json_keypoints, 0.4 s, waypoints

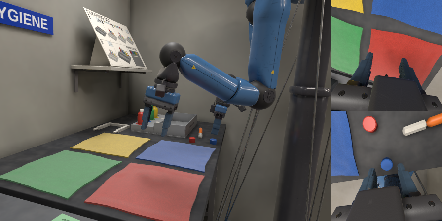R 225 -15 63, 18 0 -98, 0 -100 0, 45. L 378 375 143, 21 0 -98, -98 -1 -21, 56. Base. Camera 149 1000 312, 29 -94 -17, -95 -31 4
{"right": {"points": [203.3, -15.3, 181.5, 224.4, 17.2, 63.4, 224.7, -47.5, 63.4]}, "left": {"points": [352.6, 375.2, 260.3, 340.9, 375.1, 135.0, 415.2, 375.5, 151.1]}, "base": [0.0, 0.0, 0.000]}

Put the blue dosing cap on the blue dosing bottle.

{"right": {"points": [204.5, -15.4, 176.1, 225.4, 17.2, 58.0, 225.4, -47.6, 57.9]}, "left": {"points": [352.6, 375.2, 260.5, 340.9, 375.0, 135.2, 415.2, 375.4, 151.3]}}
